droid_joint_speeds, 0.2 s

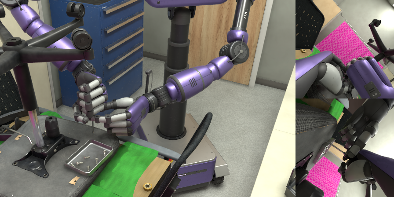R joints -7 80 -49 123 -72 -69 44, 593 -660 912, 75 -66 4, 66 75 4, 0, tips 61 114 179, 36 73 111, 9 70 111, -18 66 103, -39 65 96. L joints 36 -16 -86 58 89 18 35, 519 -569 845, -18 -98 -3, -98 18 0, 24, tips 26 -47 218, 36 -118 220, 4 -76 130, -17 -70 115, -37 -68 104. Torso joints 507. Camera 1647 -705 1605, -81 26 -52, 29 96 2

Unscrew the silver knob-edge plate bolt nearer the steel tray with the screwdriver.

[0.00, 0.00, 0.00, 0.00, 0.00, 0.00, 0.00, 1.00, 0.000, 0.000, 0.000, 0.000, 0.000, 0.000, 0.000, 0.000, 0.000, 0.000, 0.000, 0.000, 0.000, 0.000, 0.000, 0.00, 0.00, 0.00, 0.00, 0.00, 0.00, 0.00, 0.89, 0.000, -0.020, 0.000, 0.000, 0.025, 0.000, 0.000, 0.000, 0.000, 0.000, 0.000, 0.000, 0.000, 0.000, 0.000, 0.000]
